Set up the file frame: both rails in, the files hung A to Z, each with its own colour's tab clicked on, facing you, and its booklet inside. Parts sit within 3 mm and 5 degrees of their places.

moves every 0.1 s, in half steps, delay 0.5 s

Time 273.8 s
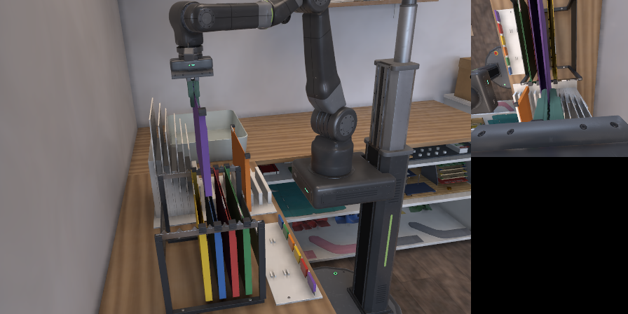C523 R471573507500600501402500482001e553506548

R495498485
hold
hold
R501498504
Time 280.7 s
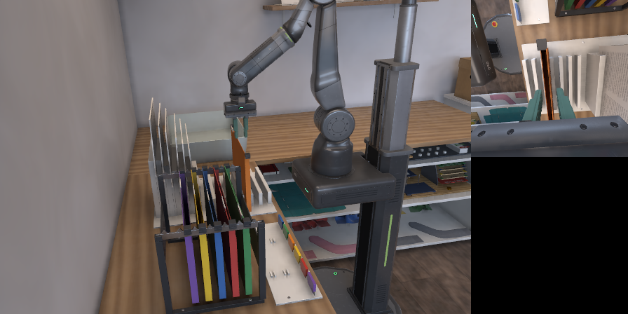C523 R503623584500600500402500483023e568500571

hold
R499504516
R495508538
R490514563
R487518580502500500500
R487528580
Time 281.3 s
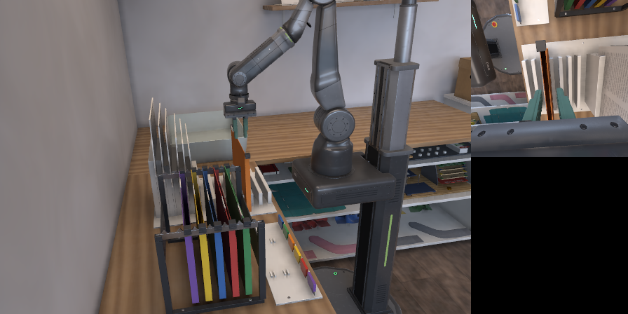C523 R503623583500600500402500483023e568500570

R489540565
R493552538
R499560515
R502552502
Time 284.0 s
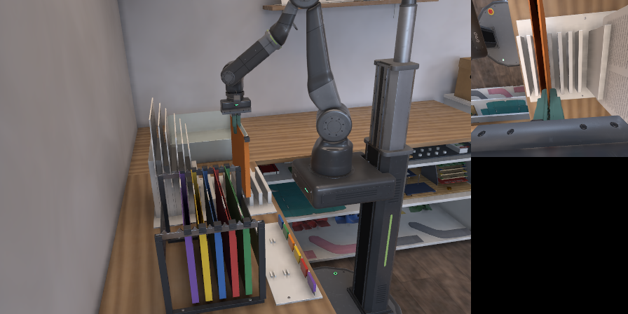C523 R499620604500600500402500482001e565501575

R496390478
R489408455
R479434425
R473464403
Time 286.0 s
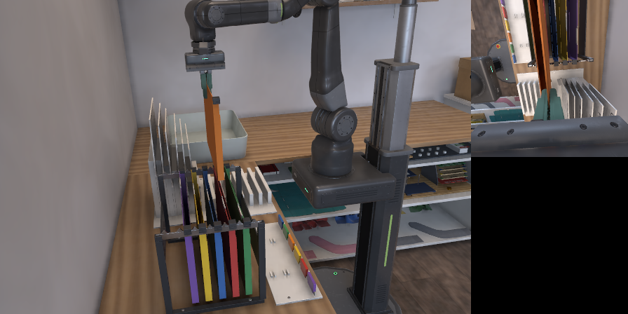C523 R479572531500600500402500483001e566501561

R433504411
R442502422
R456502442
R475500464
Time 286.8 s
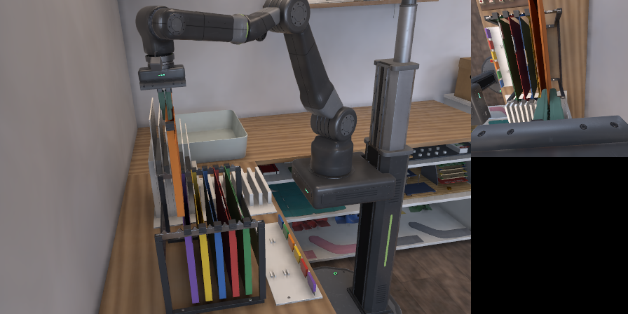C523 R455575487500600500402500483001e535520531

R500498502
R501498504
R501496506
hold
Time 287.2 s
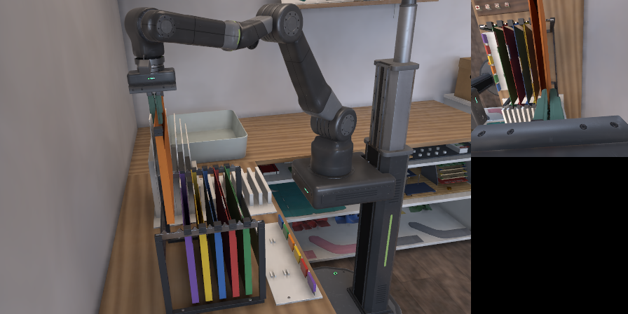C523 R452575484500600500402500483001e533521529

hold
hold
R503520504
R503546504
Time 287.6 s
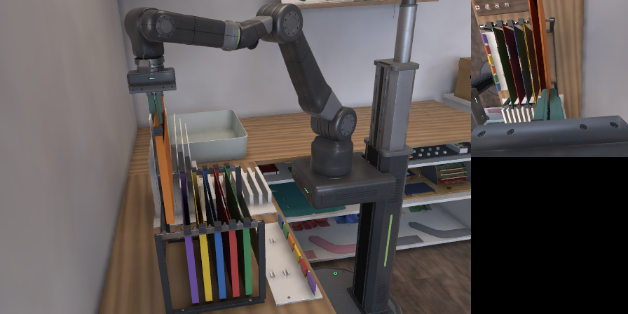C523 R452575484500600500402500483001e533522530

R503574504
R502592502
R502604502
R503606504
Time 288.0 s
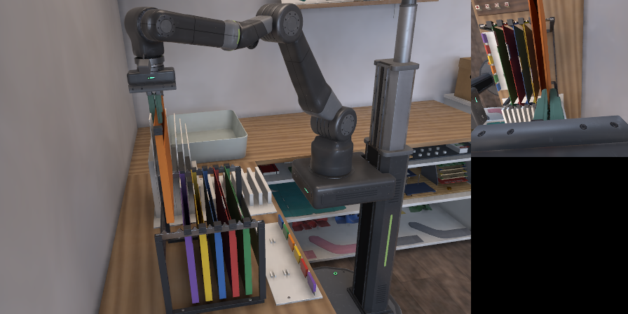C523 R452575484500600500402500483001e533521530

R503606504
R503606504
R502608502
R502604502
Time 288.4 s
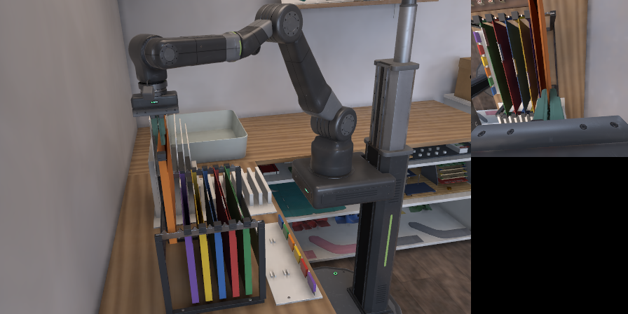C523 R452592484500600500402500483001e533522529

R505590503
R503574504
R503552504
R502536502
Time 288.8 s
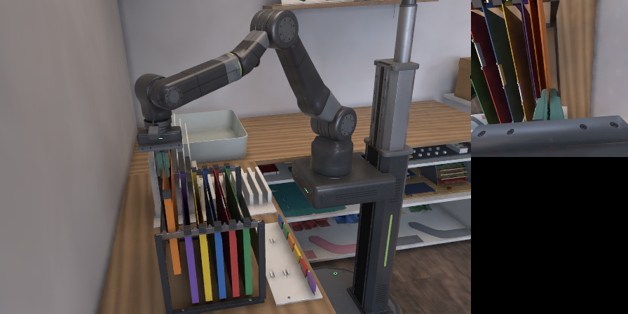C523 R452618484500600500402500483001e528526526

R502518502
R502506502500500500518
hold
hold
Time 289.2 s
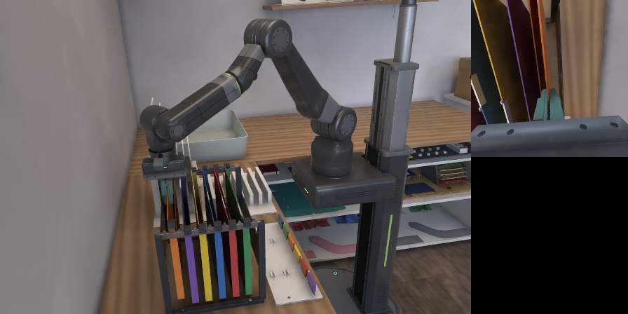C523 R452634484500600500402500483001e525530523

R501498504
hold
hold
hold
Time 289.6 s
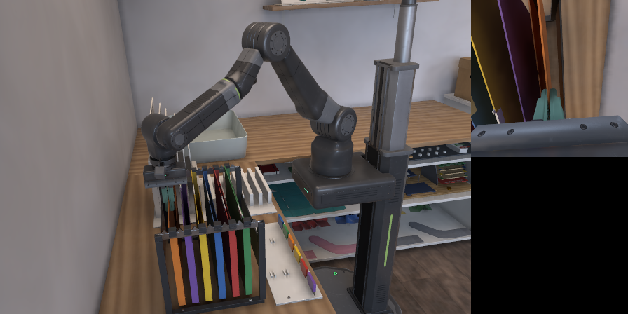C523 R453638484500600500402500483001e524532522

hold
R502476502
R502448502
R505416503
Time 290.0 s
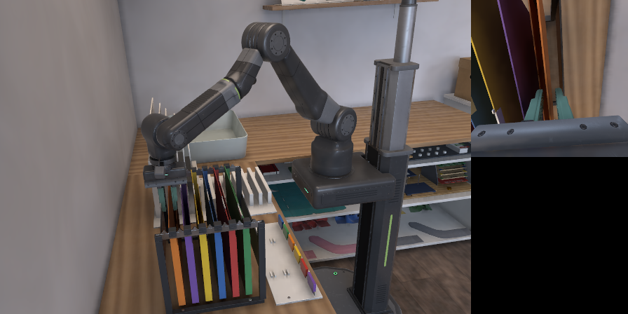C523 R452638484500600500402500483019e524532522

R513404505
R548426515
R585460526
R606484532
R611494533
R611498533
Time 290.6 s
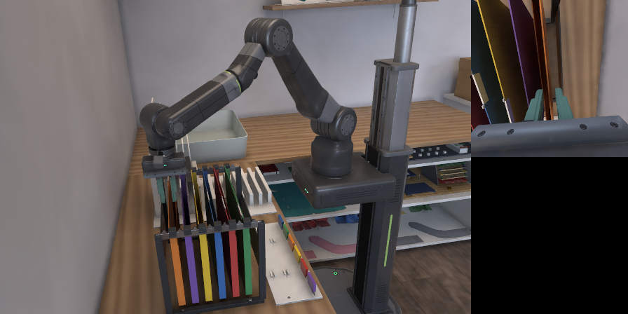C523 R453626485500600500402500483019e528527525

R611498533
R611498535
R611498535
R611498533
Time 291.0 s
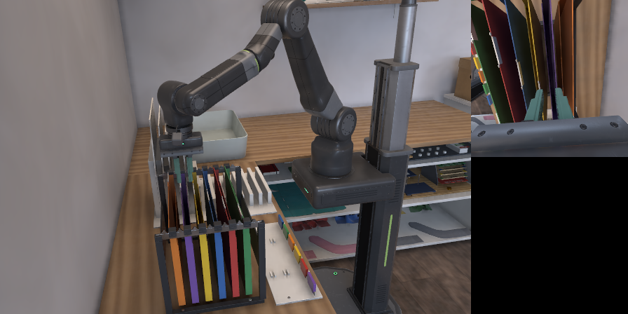C523 R468618489500600500402500482019e539517531

R611500533
R611504535
R607510536500500498506
R600526541
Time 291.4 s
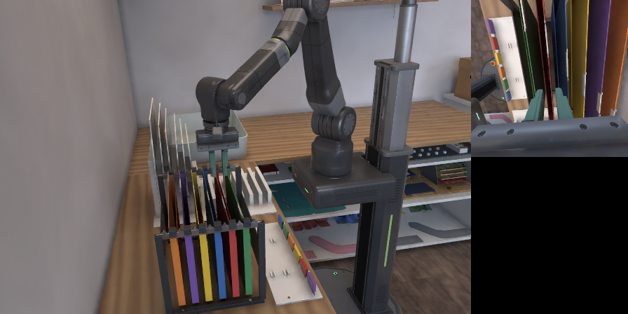C523 R491618496500600500402500483019e555508540

R589546546
R567568550
R547584552
R530596549
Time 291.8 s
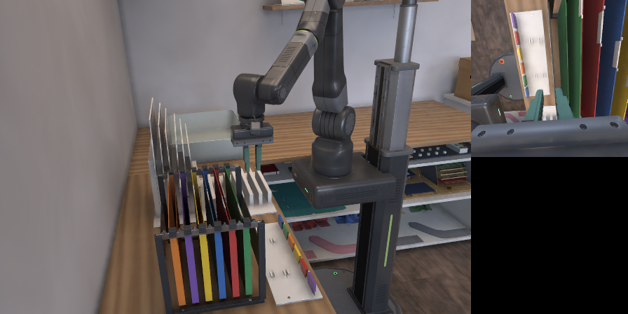C523 R514618503499600500402499483019e569502551

R519596545
R512578538
R508554529
R503528516
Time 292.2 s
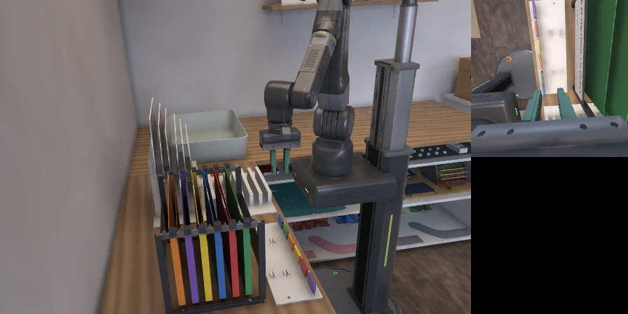C523 R534630513500600500402500483025e575501555

hold
R500500502
hold
hold
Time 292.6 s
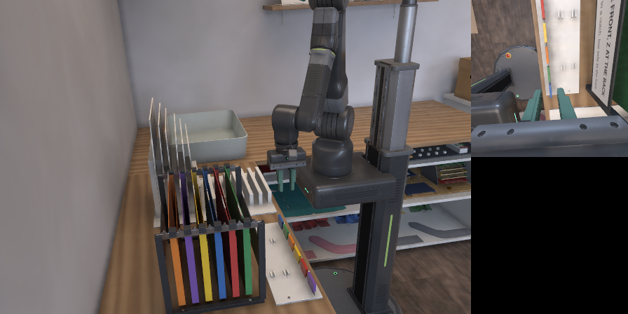C523 R538647521500600500402500483025e568504544

hold
R500500500
R500500498
hold
hold
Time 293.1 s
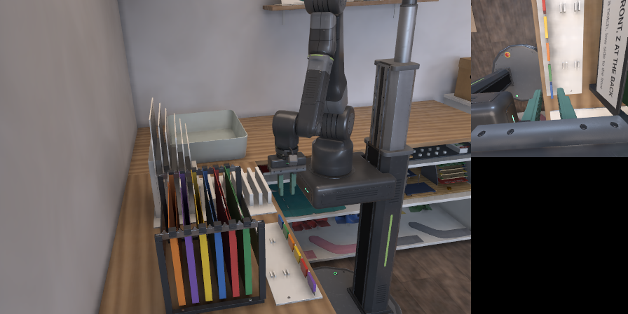C523 R538651523500600500402500483025e566505540

hold
R500504502
R500514502e500516500
R498530502e502532502
R500544502e500544498
R500552500e493548487
R500548500e496546491
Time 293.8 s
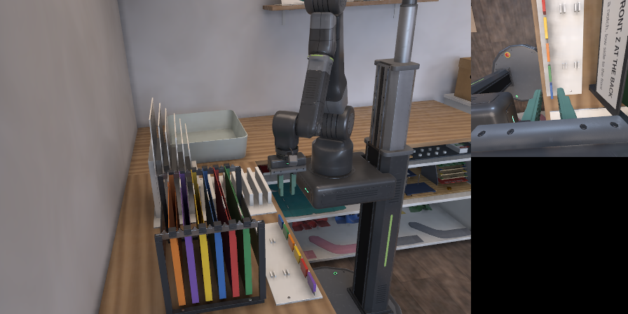C523 R538651523500600500402500483025e566505540

R500544502e499544496
R500540502e502540502
R500542502e500542500
R500540502e502542502
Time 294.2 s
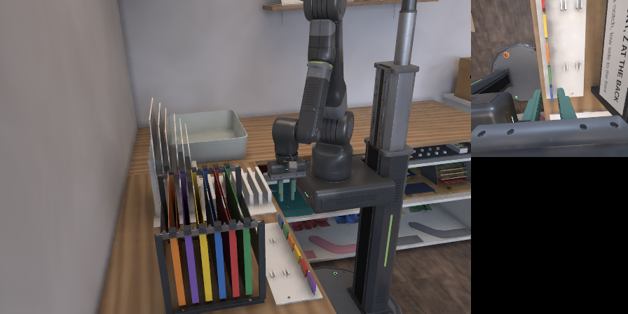C523 R538658523500600500402500483025e565514538

R500540502e502542502
R500532500e508536511
R500518500e511526516
hold
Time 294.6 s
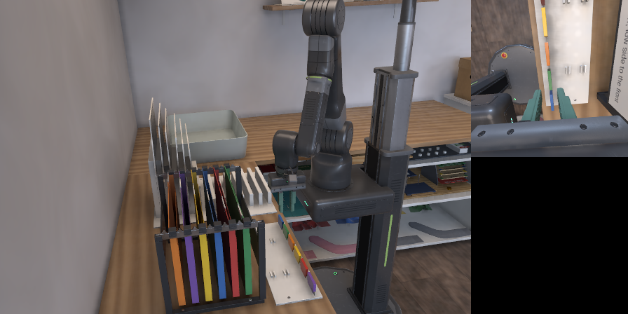C523 R538667523500600500402500483025e565521537

hold
hold
hold
R500504502
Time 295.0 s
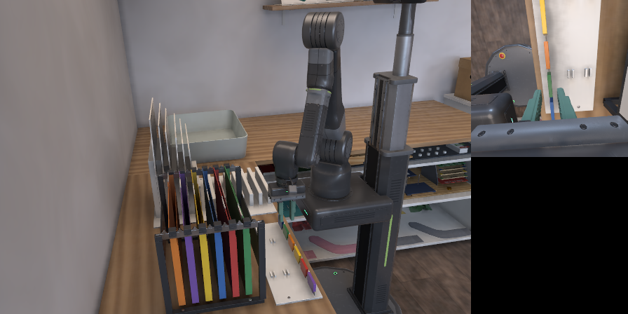C523 R538675523500600500402500483025e565530538

R500514502
R498528502
R498542502
R500550502
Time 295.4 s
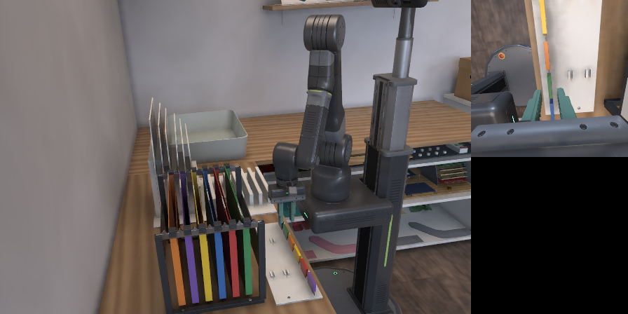C523 R538676523500600500402500483025e566531540

R500544500
R500530500
R500516502
hold
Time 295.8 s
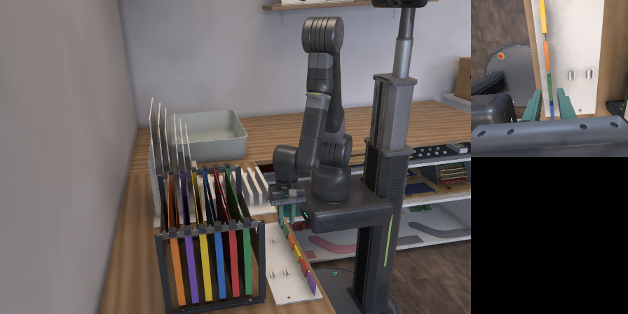C523 R538679523500600500402500483025e564532536

hold
hold
R500498502500500500474
hold
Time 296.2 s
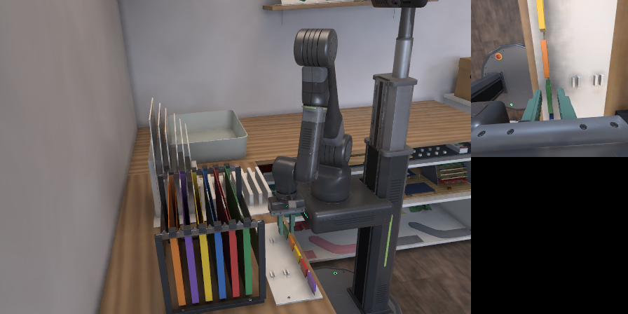C523 R538688523500600500402500483025e557539524

hold
R500500500
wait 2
R500492502
R500476500
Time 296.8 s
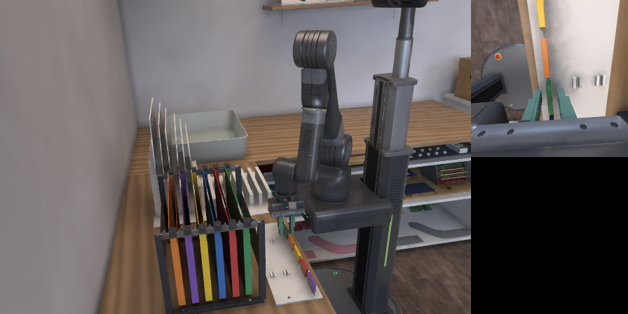C523 R538688523500600500402500483025e557539524

R499454496
R500434488
R498418480
R497404474
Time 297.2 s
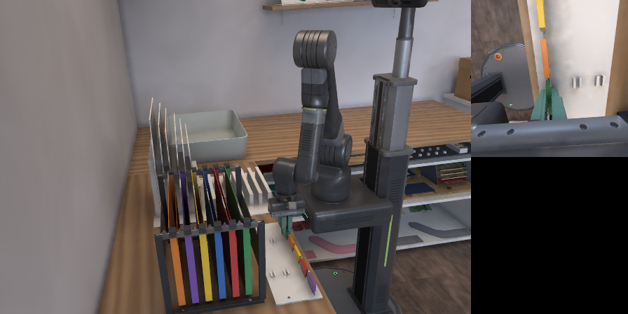C523 R538688523500600500402500483007e557539524

R496396472
R496394472
R496394472
R496394472
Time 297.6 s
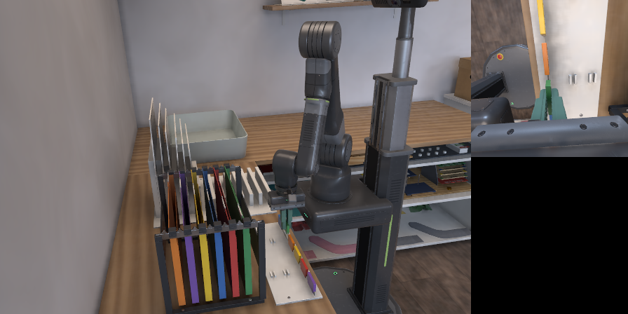C523 R538680522500600500402500483007e563533534

R496394470
R496396470
R491400465
R481404455
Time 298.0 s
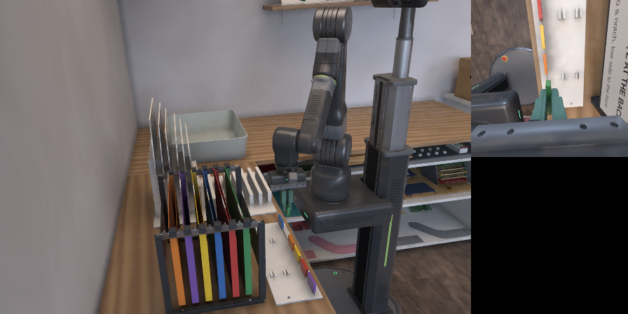C523 R537658516500600500402500483006e576526556

R468416441
R453434430
R442458422
R435478417
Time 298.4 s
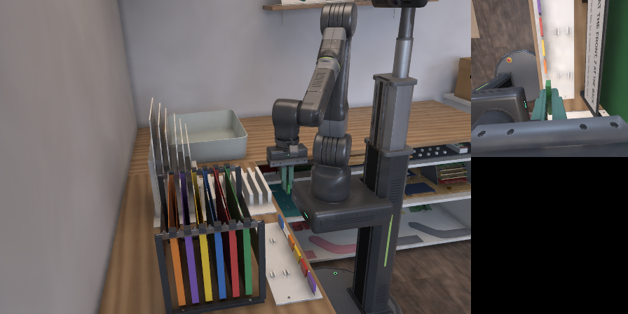C523 R536633509500600500402500483006e584524571

R432490416
R430498416
R428500416
R429500418
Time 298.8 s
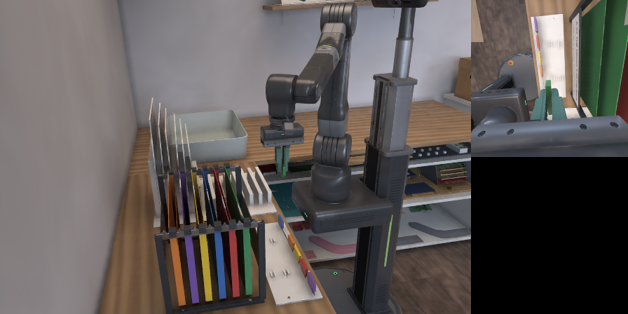C523 R531617498500600500402500483006e582524567

R439508429
R455524448
R473534469498500502500
R487538486
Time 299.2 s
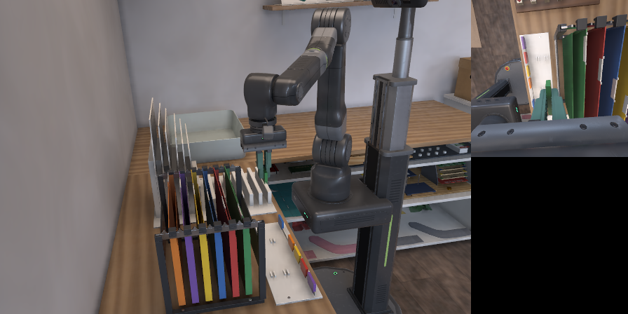C523 R517614480501600500402501483006e572528548

R498530498
R500514502
hold
hold
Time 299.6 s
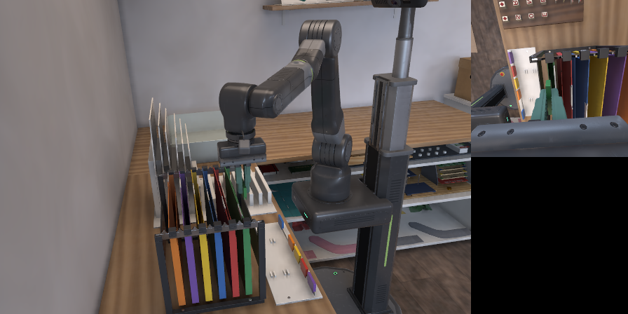C523 R504617464501600501402501483006e562534532

hold
hold
R503498504
hold
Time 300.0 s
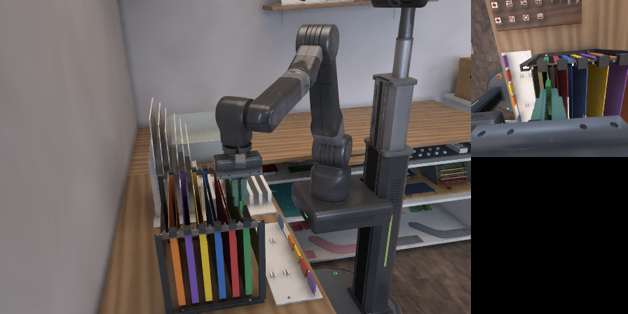C523 R502623462500600500402500483006e560536529

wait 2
R501506504
R501512504
R501514504
R500512502
R500514502
R500518502
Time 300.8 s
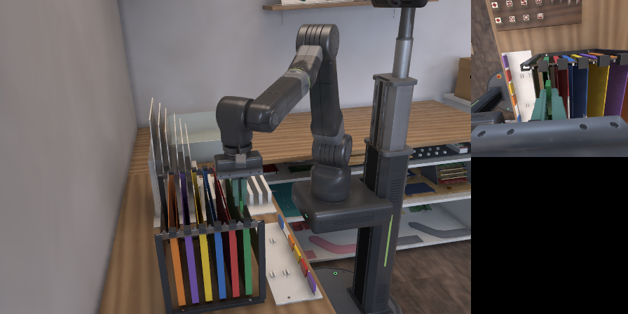C523 R502623462500600500402500483006e560536529

R503520504
R500528502
hold
hold
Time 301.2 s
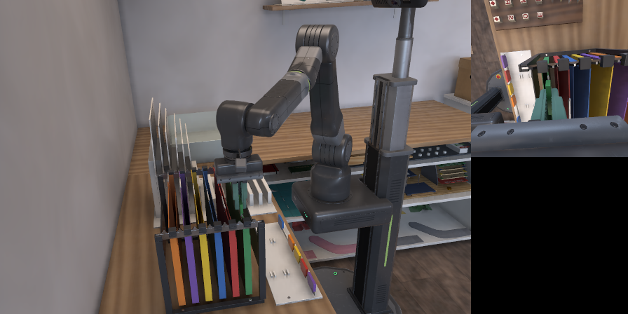C523 R502626463500600500402500483006e559536529

R503516504
R503506504
R503494504
R501486504
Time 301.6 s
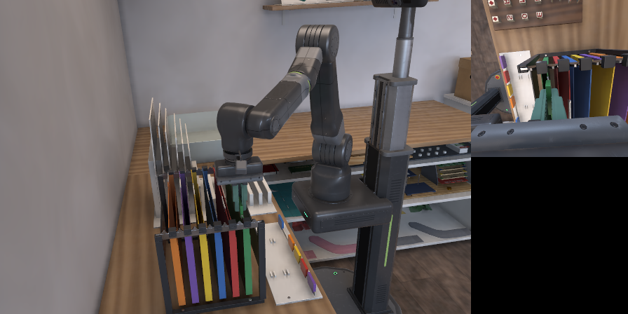C523 R502627463499600499402499483007e559536528

R500484502
hold
hold
hold
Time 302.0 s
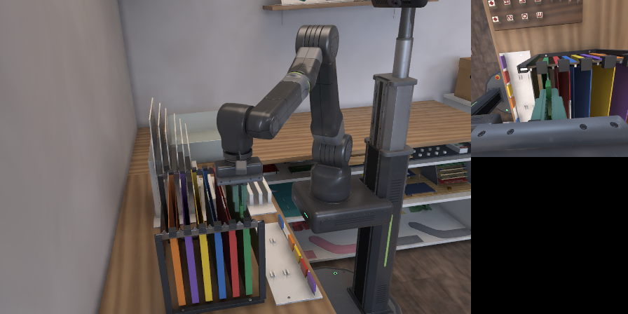C523 R502627463500600499402500483007e559536529

R501502504
R501506504
R501506504
R501504504
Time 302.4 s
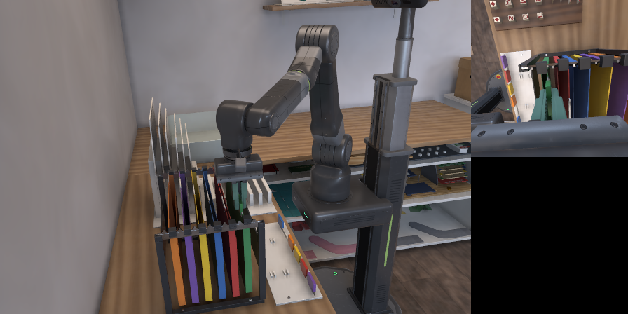C523 R502625462500600500402500483006e559536529

R501502504
R503502504500500500515
hold
hold
R500498502
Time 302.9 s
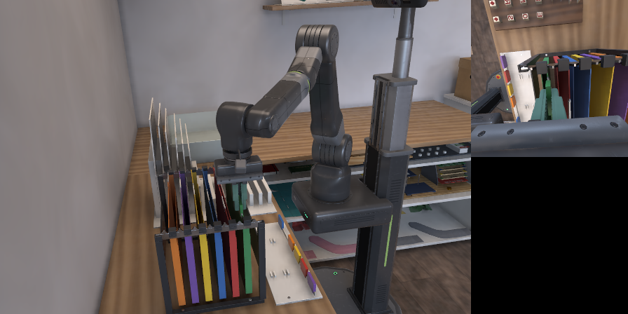C523 R502626463500600500402500483006e559536529

hold
hold
hold
hold
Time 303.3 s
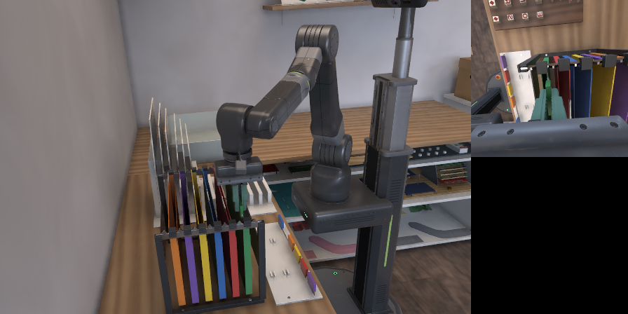C523 R502627463500600499402500483006e559536529

R500478502500500500504
R505456503
R518438507
R537434511
R567458517
R593490524
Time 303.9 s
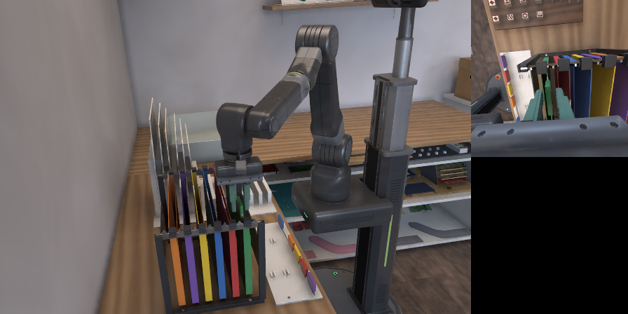C523 R502627463500600500402500483021e559536529

R603512526
R603518526
R595534526
R585552526
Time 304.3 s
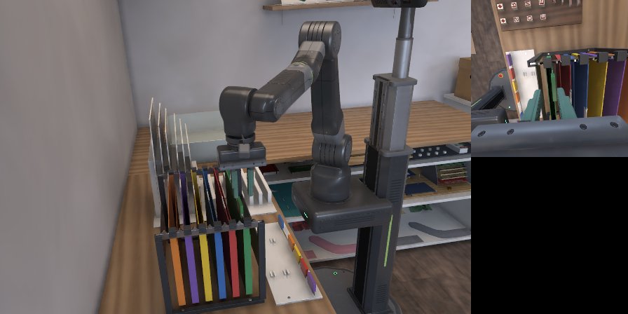C523 R505616464500600500401500483025e563534533

R567572521
R551586518
R531598514
R519602513
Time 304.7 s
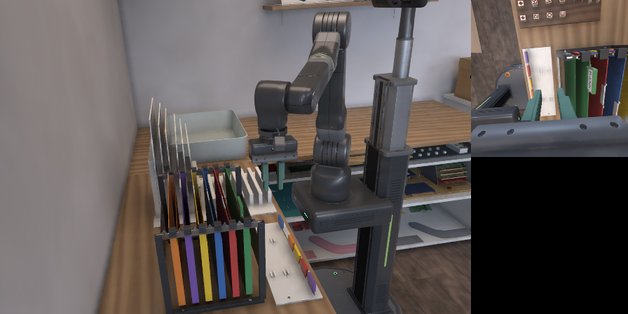C523 R526616469500600500402499483025e573529543

R511604512
R508604511
R510604510
R510604510
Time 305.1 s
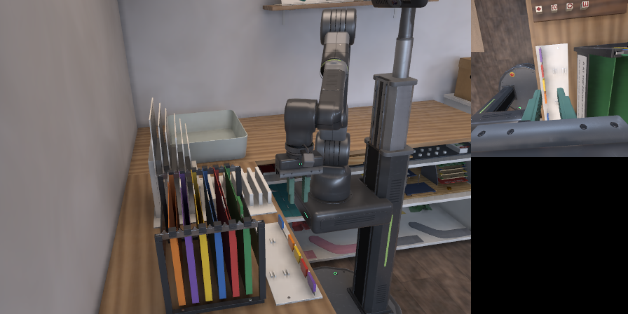C523 R541631473500600500402500483025e577528546

R510600510
R508594509
R505582507
R503568505
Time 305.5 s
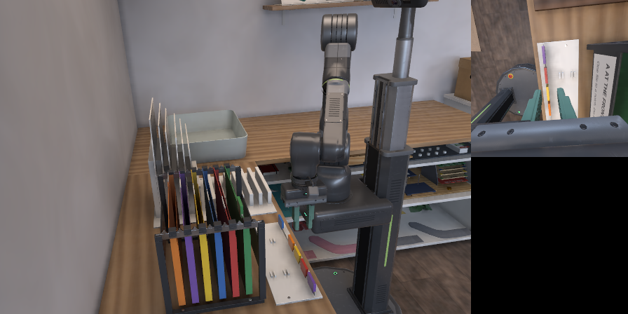C523 R544653475500600500402500483025e575531535

R500552502
R500540502
R500522502
hold
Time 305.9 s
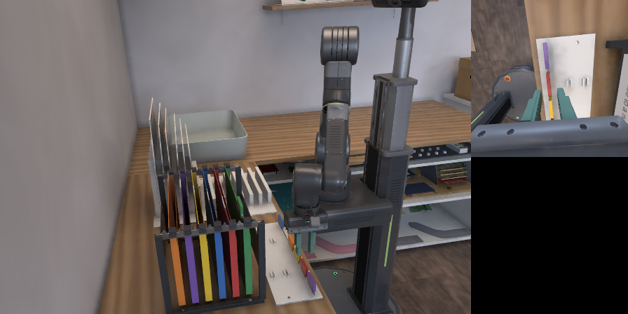C523 R546675477500600500402500483025e572538519

hold
hold
hold
hold
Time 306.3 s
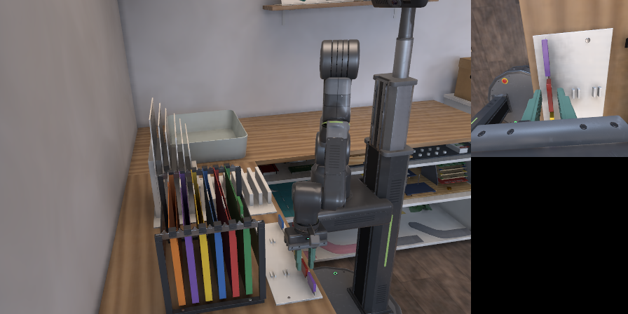C523 R546687477500600500402500483025e570545509

R498498500
hold
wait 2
R500500502500500500474
hold
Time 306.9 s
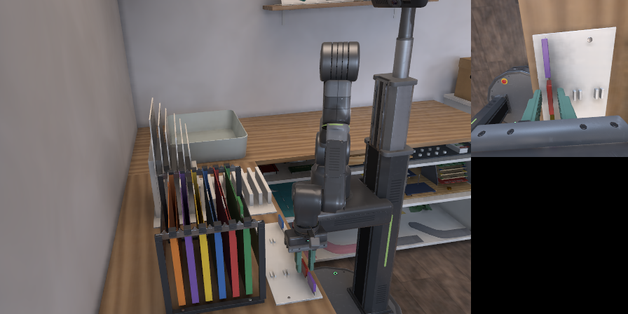C523 R546688477500600500402500483025e570546509

hold
hold
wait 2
R500490502
R500474502
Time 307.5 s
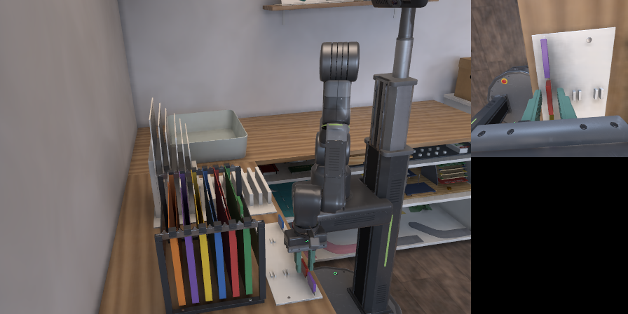C523 R546688477500600500402500483024e570546508

R498450500
R494428501
R493408504
R493394504
R493388504
